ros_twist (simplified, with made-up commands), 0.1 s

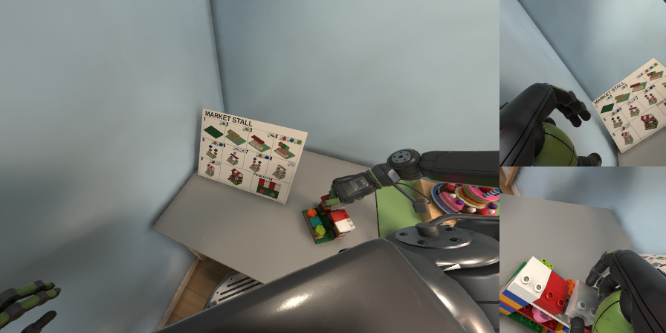R 240 -382 118, 11 7 -99, 12 99 8, 27, tips 17 18 107, 16 76 108, 6 45 63, -10 42 56, -22 42 50. L 197 302 271, 55 -54 -64, -45 46 -77, 42, tips 15 -18 124, 24 -76 126, 6 -75 125, -10 -40 66, -21 -39 59. Base. Head -19 51. Camera 90 -25 636, 60 -21 -77, -32 -95 0

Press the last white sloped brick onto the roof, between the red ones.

right_twist: {linear: {x: -0.015, y: 0.000, z: -0.003}, angular: {x: 0.00, y: 0.00, z: 0.00}}
right_gripper: {position: 0.012}
right_thumb: {thumb_x: 0.000, thumb_y: 0.000, thumb_z: 0.000}
right_index: {index_x: 0.000, index_y: 0.000, index_z: 0.000}
right_middle: {middle_x: 0.000, middle_y: 0.000, middle_z: 0.000}
right_ring: {ring_x: 0.000, ring_y: 0.000, ring_z: 0.000}
right_little: {little_x: 0.000, little_y: 0.000, little_z: 0.000}
left_twist: {linear: {x: 0.000, y: 0.000, z: 0.000}, angular: {x: 0.00, y: 0.00, z: 0.00}}
left_gripper: {position: 0.043}
left_thumb: {thumb_x: 0.000, thumb_y: 0.000, thumb_z: 0.000}
left_index: {index_x: 0.000, index_y: 0.000, index_z: 0.000}
left_middle: {middle_x: 0.000, middle_y: 0.000, middle_z: 0.000}
left_ring: {ring_x: 0.000, ring_y: 0.000, ring_z: 0.000}
left_little: {little_x: 0.000, little_y: 0.000, little_z: 0.000}
cmd_vel: {linear: {x: 0.000, y: 0.000}, angular: {z: 0.00}}
head: {pan: 0.00, tilt: 0.00}
